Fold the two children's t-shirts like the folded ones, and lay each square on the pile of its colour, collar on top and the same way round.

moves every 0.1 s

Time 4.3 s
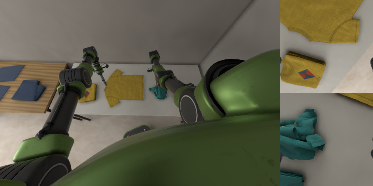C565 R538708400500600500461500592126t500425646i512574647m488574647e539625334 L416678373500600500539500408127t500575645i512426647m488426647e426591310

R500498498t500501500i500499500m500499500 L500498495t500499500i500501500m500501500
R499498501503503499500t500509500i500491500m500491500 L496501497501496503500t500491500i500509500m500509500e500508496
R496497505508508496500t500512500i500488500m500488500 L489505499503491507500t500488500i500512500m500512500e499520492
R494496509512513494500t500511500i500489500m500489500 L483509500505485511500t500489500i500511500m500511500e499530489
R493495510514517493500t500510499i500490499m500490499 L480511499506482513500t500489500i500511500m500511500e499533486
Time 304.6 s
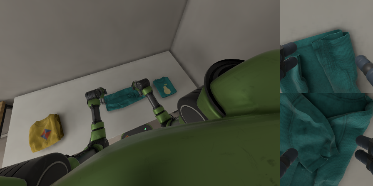C564 R493702349500600500574500433083t500449645i512550647m488550647e548654262 L418706334500600500501500600084t500551646i512450647m488450646e441653234

R480479505500488500500t500512500i500489500m500488500 L502481488500514500500t500488500i500512500m500512500
R472470508500483500500t500512500i500489500m500488500 L502474483500519500500t500488500i500512500m500512500
R468468509500481500500t500512500i500488500m500488500 L503471481500521500500t500488500i500512500m500512500
R465472508499480500500t500512500i500488500m500488500 L503475481500522500500t500488500i500512500m500512500
R461478506499480500500t500502500i500498500m500498500 L504480480500522500500t500496500i500503500m500503500
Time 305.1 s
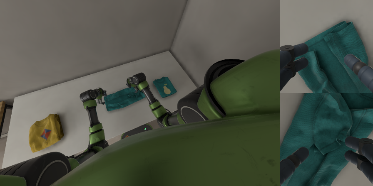C564 R482692352501600500587500451048t500467646i512533647m488532647e543654271 L419696328500600500526500597049t500533646i512467647m488468647e442654231

R456486503499479500500t500511497i500491498m500491498 L503488479500522500500t500488497i500510498m500509498
R452493501499479501500t500501500i500498500m500499500 L504493478501522500500t500499500i500501500m500501500
R448498499499478501500t500511498i500491499m500491499 L504497478501522500500t500490498i500508499m500508499
R447500499499478501500t500499502i500498501m500499501 L505499477501522501500t500501501i500501501m500501501
R447500499499478500500t500506499i500495499m500495499 L505499477501522501500t500495499i500504499m500504499
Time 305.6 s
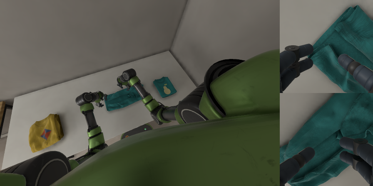C564 R465690353500600499597499476035t500475644i512527646m488527646e534652283 L420694321499600501551499586036t500526644i512473646m488473646e443654226

R447500498498478500500t500496501i500501500m500501500 L505499477501522501500t500503501i500499501m500499501
R447501498498479500500i500501500m500501500 L504499477501522500500
R447501498499479501500t500496501 L504500478500521500500m500498501
R448503496499480501500 L504502480500520501500i500499500
R448506492499482501500 L505504483500519501500
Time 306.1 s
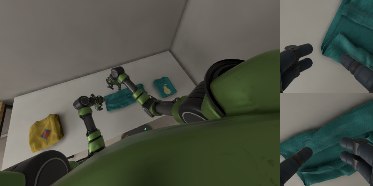C564 R442691353501600497600499507039t500471646i512528646m488527646e520646293 L422694311499600503575499566040t500528645i512472647m488472647e445654222

R450511486499485501500 L506507488500517501500
R451515481500488501500 L505510493500514500500
R452518477500490501500 L505512497500513500500
R452519475500490501500 L505513498500512500500
R452519475500491501500 L505513499500512500500
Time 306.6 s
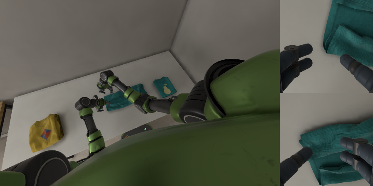C564 R422697345502600497597499524039t500471646i512528646m488527646e508640298 L423699309499600503587499550040t500528645i512472647m488472647e446654221

R455518476500491501500 L505512498500511500500
R468513483 L504509499500508500500
R482507490
R494502495
hold
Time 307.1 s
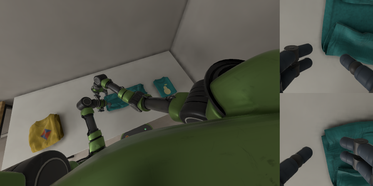C564 R412702340502600497595499530039t500471646i512528646m488527646e499635299 L424702309499600503591499542040t500528645i512472647m488472647e446654222

L502499499
hold
R501499500
hold
R501499501
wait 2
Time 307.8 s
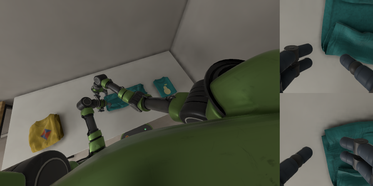C564 R412702340501600497595500530039t500471646i512528646m488527646e499635299 L425702309499600503591499542040t500528645i512472647m488472647e446654221

hold
hold
R503507498500498498500 L502507500
R505515497501498496500 L504515500501500499500
R506522496501497494500 L505522500502500498500
R506524496501497493500 L506524499503500498500
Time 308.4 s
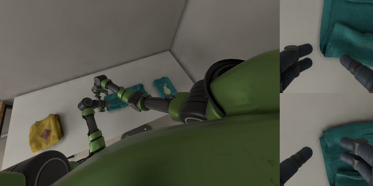C564 R412704340504600497595497531039t500471646i512528646m488527646e497634299 L425704309500600504591499542040t500528645i512472647m488472647e446654221

R505520496 L504521499
R504515497501498497500 L504516499502500499500
R503511498 L502511500
R502509499 L502509500
R501507500 L501508500
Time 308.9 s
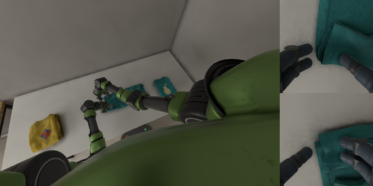C564 R414712339509600498594492534039t500471646i512528646m488527646e495631300 L426712309502600506591496542040t500528645i512472647m488472647e447654220

R501507500 L501507500
R501507500 L501507499
R502507499 L501507499
hold
Lt500501500
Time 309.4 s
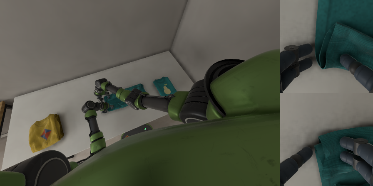C564 R414715339509600498594492534039t500471645i512528646m488527646e494630301 L426715309502600507591496542040t500529645i512472647m488472647e446654220

hold
hold
hold
R502501499500500499500t500501500 Li500501500m500501500
R503501500t500505500i500495500m500496500 L503501500t500496500i500505500m500505500
R505501501 L504501501
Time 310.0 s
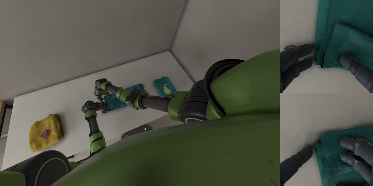C564 R413715339509600498594492534038t500472645i512527646m488527646e494630301 L426715309502600507591496542039t500529645i512473647m488473646e446654220

R506501501t500505500 L505501501t500496500i500505500
R507501501t500505500i500495500m500496500 L505501501t500496500i500505500m500505500
R507501501t500505500i500495500m500496500 L505500501t500496500i500505500
R507500501m500496500 L506500501t500496500i500505500m500504500
R506500501t500504500i500496500m500496500 L506500501t500496500i500505500m500504500
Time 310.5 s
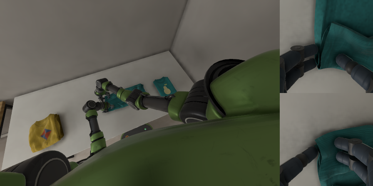C564 R415715340510600498594492534023t500479645i512519646m488521646e495631301 L428715310502600507591496542026t500522645i512480647m488479646e446654220

R506500501t500504500i500496500m500496500 L505500501t500496501i500505500m500504500
R506500501t500504500i500496500 L505500501t500497501i500505500m500504500
R506500501t500504500i500496500m500496500 L505500501t500497501i500506500m500505500
R506499501t500504501i500497501m500497501 L505501501t500496500i500506499m500505500
R506499501t500505500i500497501m500497501 L505501501t500495500i500506499m500505500
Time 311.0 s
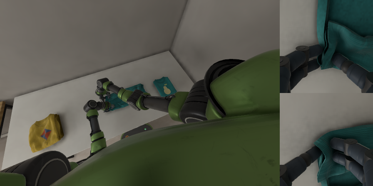C564 R417715340510599498594491534014t500484645i512514646m488516646e496632301 L429715311502600507591496542015t500517645i512486647m488484647e446654220

R506499501t500505500i500496501m500496501 L505501501t500495500i500506500m500505500
R505500501t500506499i500495500m500495500 L505501501t500496500m500505500
R505500501t500506500i500495500m500495500 L505501501t500496500i500506500m500505500
R505500501t500505500i500495500m500494500 L505501501t500496500i500507499m500506499
Rt500505500i500495500m500494500 Lt500496501i500508499m500506500
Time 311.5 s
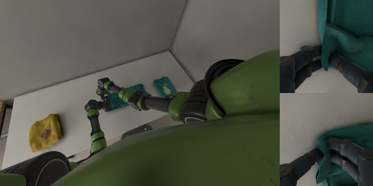C564 R419715341510600498594491534002t500490646i512509647m488510647e498634300 L431715311502600507591496542004t500511645i512491648m488490647e446654220

Rt500502499i500494499m500494499 Lt500501500m500507499
Ri500493499m500493499 Lt500501500i500503498m500507499
Ri500493499m500492499 Lm500508499
Ri500493499 Lt500494498i500508497m500506498
Rt500508496i500494497m500494497 Lt500484493i500516494m500512494
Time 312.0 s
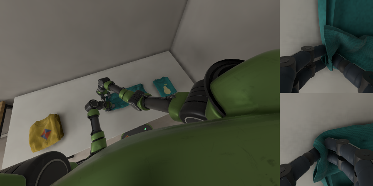C564 R419714341510600498594491534001t500487647i512505648m488506648e498634300 L431715312502600507591496542003t500512646i512492647m488494648e446654220

Rt500519491i500487493m500487493 Lt500475487i500522489m500519489
Rt500528485i500480489m500480489 Lt500473484i500524487m500521487
Rt500530483i500478488m500478488 Lt500474485m500521488
hold
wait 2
R502491500499501503500 L503490500499501501500
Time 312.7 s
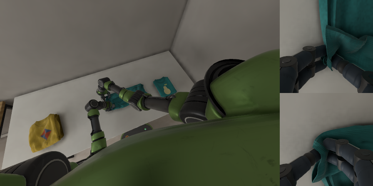C564 R419714341510599498594491534000t500490646i512504647m488505647e498634300 L431715312502600507591496542000t500510645i512494647m488495647e446654220

R505481502498502506500 L504480501499501502500
R508472504497502507500 L507471502499500503500
R510468505497502507500 L510468503499500503500
R512468505498501505500 L512468503498500504500
R513468504498500504500 L513469504498500504500
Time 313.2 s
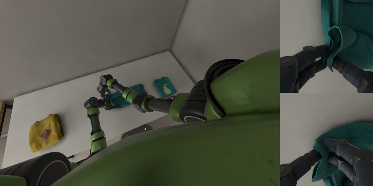C564 R421705342502600495595500532000t500490646i512504647m488505647e505638298 L434705312498600505591500541000t500510644i512494647m488495647e446654220

R514469505498500504500 L514469505498500504500
R516471506498500504500 L516470506498500504500
R518472507498500505500 L518472507498500504500
R520473508498500505500 L520473508498500504500
R522475508498500505500 L522475508498500505500
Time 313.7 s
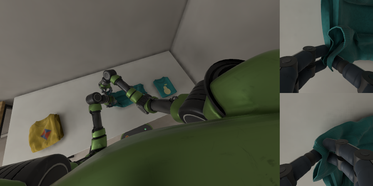C564 R427694345496600493595506532000t500490646i512504647m488505647e511642297 L440694315492600502591506541000t500510644i512494647m488495647e445654223

R523476509498500505500 L523476509498500505500
R525479509498500505500 L525479509498500505500
R527482510498500505500 L527482510498499505500
R528485510498500505500 L528484511498499505500
R527486511498501505500 L528486510498500505500
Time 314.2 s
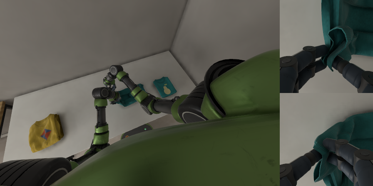C564 R436687348490599490594513532000t500490646i512503647m488505647e518644297 L448687318486599500590513542000t500510644i512494647m488495647e444654229

R520490508 L521490507
R512494504
hold
L501499500
hold
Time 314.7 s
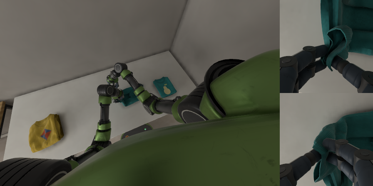C564 R442684351486598489594517531000t500490646i512503647m488505647e521645297 L454684321482598498590517541000t500510644i512494647m488495647e444654232

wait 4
R500500498
hold
hold
R500499499
hold
hold
B500496500
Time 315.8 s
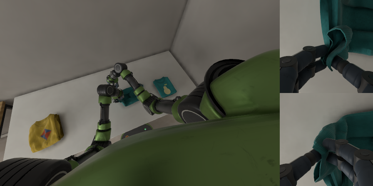C564 R441684350486598489594517531000t500490646i512503647m488505647e521645297 L454684321482598498590517541000t500510644i512494647m488495647e445654233

B500486500
B500470500
B500455499
R507499502499500501500 B500445499
B500440498
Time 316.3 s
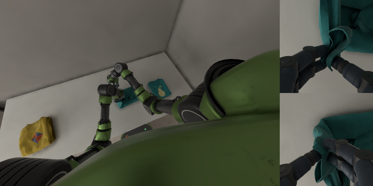C564 R442684351486598489594517531000t500490646i512503647m488505647e519645296 L455684321482598498590517541000t500510644i512494647m488495647e442654232

B500441499
B500448499
B500460500
L496499497500500500500 B499474499
hold
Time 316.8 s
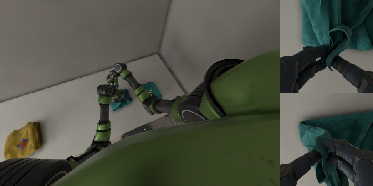C565 R440684350486598488594518531000t500490646i512503647m488505647e518645296 L453684320482598498590517541000t500510644i512494647m488495647e442654231

hold
hold
hold
hold
hold
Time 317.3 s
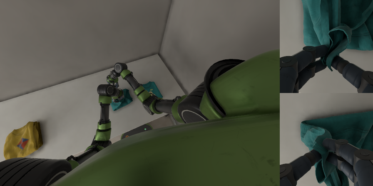C564 R442684351486598488594517531000t500490646i512503647m488505647e522645297 L454684321482598498590517541000t500510644i512494647m488495647e446654233

hold
hold
hold
hold
hold
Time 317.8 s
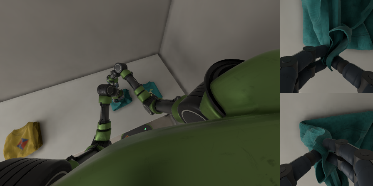C564 R442684351486598488594517531000t500490646i512503647m488505647e521645297 L454684321482598498590517541000t500510644i512494647m488495647e445654233

hold
hold
hold
hold
hold
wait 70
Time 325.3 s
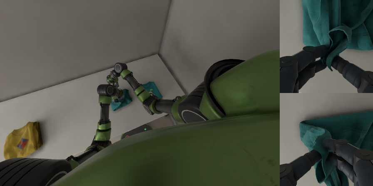C564 R441684351486598488594517531000t500490646i512503647m488505647e521645297 L454684321482598498590517541000t500510644i512494647m488495647e445654233

R505504501500500502500 L506504502500500502500
R510508504499500503500 L511509504499500503500
R515513506498500504500 L515513506498499504500
R516514507498500505500 L516514507498499505500
R517515507498500505500 L517514507498499505500
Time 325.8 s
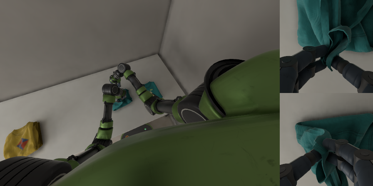C564 R445687352482598487593521531000t500490646i512503647m488505647e523646297 L457687322478598496588521541000t500510644i512494647m488495647e445653235

R516515507498500505500 L517515507498500505500
R515516506498500505500 L516516506498500505500
R514517506498500506500 L515517506498500505500
R514518505498500506500 L514517506498500506500
R514518505498500506500 L513517506498500506500
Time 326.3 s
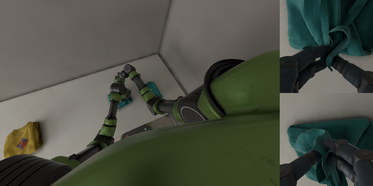C564 R451694355474595483591530530000t500490646i512503647m488505647e527647296 L464694326470595493586530541000t500509644i512494647m488495647e447653239

R514518505498500506500 L513518505498500506500
R513518505497500506500 L513519505498500506500
R512519505497500506500i500480489 L512519505498499506500
R511520505497500506500 L511520504498500506500
R510520505498501507500 L510520504497500506500
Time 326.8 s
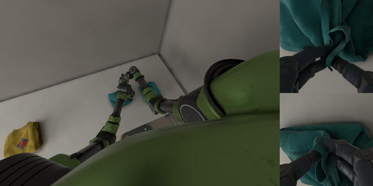C564 R456702357467592480588538529000t500490646i512503647m488505647e529647297 L468702328462592490583539540000t500509644i512494647m488495647e450652243

R509519504498501506500 L510519504498500506500t500476487
R507514502498501505500 L507514502498500505500
hold
R502502499500500501500
R500500499
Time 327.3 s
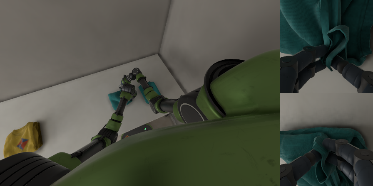C564 R457706358462590478586543527000t500490646i512503647m488505647e530647298 L470706329457590487581544539000t500509644i512494647m488495647e452651247

hold
hold
hold
R502499500
R504500501
R506500502
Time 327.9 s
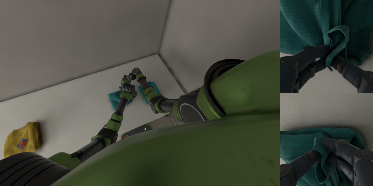C564 R458706358462590478586543527000t500490646i512503647m488505647e531647298 L470706329458590487581544539000t500509644i512494647m488495647e452651247

R506500502
hold
hold
hold
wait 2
R500499499501500498500t500522488i500485492m500484492 L500498499501500498500t500481490i500518490m500515491
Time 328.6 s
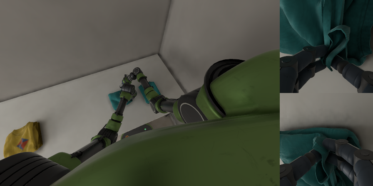C564 R459706359462590478586543527000t500490646i512503647m488505647e531647299 L470706329458590487581544539000t500509644i512494647m488495647e452651247

R501498500501500496500t500499498i500508500m500507500 L501498499502500496500t500503499i500494498m500493499
R501497500502500495500t500473501i500534501m500529501 L501497499503500494500t500529502i500470500m500471501
R501496499503500494500t500465501i500539501m500536501 L501497499503500494500t500534503i500464500m500465501
R500496499503500494500t500467501i500535500m500532500 L501496500503500494500t500536501i500467500m500469501
R500497499503499494500t500478498i500522498m500524498 L500497500503500494500i500478498m500477498
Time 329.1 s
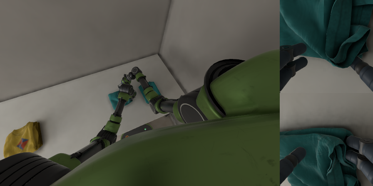C564 R460706360468593481589536529064t500458646i512540648m488538648e531647298 L471705329464593491584536540066t500543646i512460647m488462648e450651245

R501497499502499494500t500490499m500513499 L500497500502500494500t500510499i500489499m500487499
R500497499503500494500i500505499m500507499 L500497499502500494500
R500496499503500494500 L501497500502500494500
R500496499503500494500 L501497499503500494500
R500495499503500494500 L501496499503500494500
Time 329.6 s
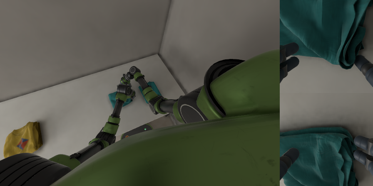C564 R460705360476596485591528530079t500451646i512548646m488548647e530647297 L471704329472596494587528541080t500549646i512453647m488452647e449652242

R500496499502500494500 L500496499503500494500
R499496499502500494500 L500496499503500494500
R499495499502500494500 L500496499503500494500
R499495499503500494500 L500495499502501494500
R499495499503500495500 L500495499502500495500
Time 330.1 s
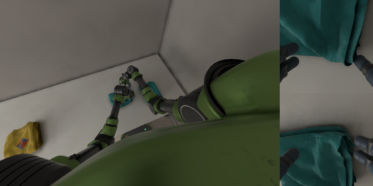C564 R460703360483598487593520531079t500451646i512548646m488548647e528647297 L471703329479598497588520542080t500549646i512453647m488452647e448653239

R499495499503500495500 L500495499502500495500
R499495499502499495500 L500496499503500495500
R499495499502499494500 L500496499503500494500
R499495499502500494500 L499496499503500494500
R499496499503500494500 L499496499502500494500
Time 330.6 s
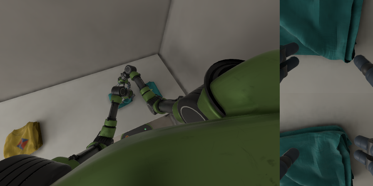C564 R460702360492599490594511532079t500451646i512548646m488548647e527647297 L471702329488599501590511543080t500549646i512453647m488452647e447653237

R499495499503500494500 L500496499502500494500
R499495499503500494500 L500496499502501494500
R499495499502500495500 L500496499503501495500
hold
R500498499501500498500 L500498499501500498500
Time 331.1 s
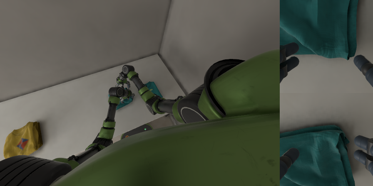C564 R460700360498600493595504532079t500451646i512548646m488548647e526647297 L471700329494600504591504542080t500549646i512453647m488452647e446653235

hold
R500499499
hold
hold
R490492494500500499500t500508500i500491500m500491500 L491492494501500499500t500492500i500508500m500508500
R479485490501500498500t500512500i500488500m500488500 L482485489501500498500t500488500i500512500m500511500
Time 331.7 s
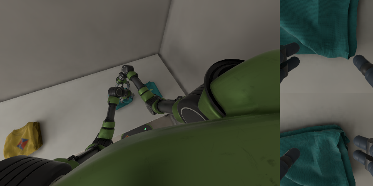C564 R458699359499600494595503532073t500454646i512544646m488545647e525646297 L470699329495600504591503542074t500546646i512456647m488455647e445653235

R469480486501500497500t500512500i500488500m500488500 L473481485501500497500t500488500i500512500m500511500
R464481484t500512500i500488500m500488500 L469481483501500497500t500488500i500512500m500512500
R462485482501500498500t500504499i500497500m500497500 L466486482t500496500i500503500m500503500
R461490482t500512498i500490499m500490499 L464490482t500488497i500509498m500510498
R461493482t500502500i500499500m500498500 L463494482t500499500i500501500m500502500
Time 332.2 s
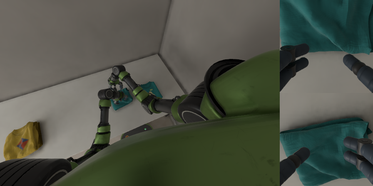C564 R446694354502600495595499532048t500467645i512533646m488533646e519644298 L459694323499600505591499542050t500533645i512467646m488466647e444654228

R461495482t500511498i500491499m500491499 L463495482t500490498i500508499m500509499
R460495482t500498501i500500501m500500501 L462496481t500501502i500500501m500501501
R460496482 L462496482t500501500
R460496482 L462496481t500504501m500498500
R462496483 L464496483t500502500
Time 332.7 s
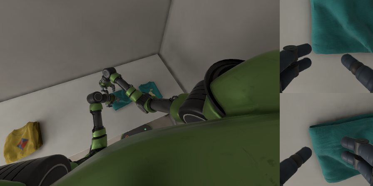C564 R430692347503600495595499532042t500470645i512529647m488529647e510641298 L444692316499600505591499542043t500530645i512471647m488471647e445654223

R472496487 L474497487
hold
hold
hold
hold
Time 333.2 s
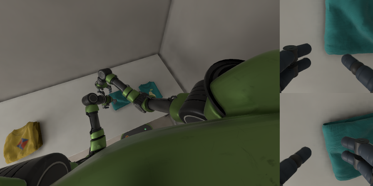C564 R423691344503600495595499532043t500469646i512529647m488529647e506639299 L437692313499600505591499542044t500531645i512470647m488470646e445654222

hold
hold
R502509499502496497500t500503499i500497499m500497499 L502508499500498498500t500498500i500502500m500501500
R502518498505493494500t500506499i500495499m500495499 L504518499501497495500t500494499i500505499m500504499
R503526497507491492500t500501500i500499500m500499500 L505526499501495492500t500498500i500502500m500502500
R503528497508490491500 L506529499501495491500t500494499i500505499m500505499
